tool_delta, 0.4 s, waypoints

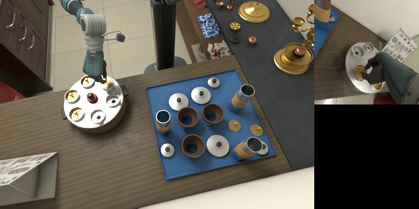R -263 674 443, -4 100 2, -17 1 -98, 0, tips 16 37 124, 16 57 125, 7 45 63, -10 43 56, -22 42 51. Base. Camera 811, -5 90 43, 100 5 0

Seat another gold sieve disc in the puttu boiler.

R500500518500501499500t501517494i503484493m500499500r500500500l500500500 B500500500
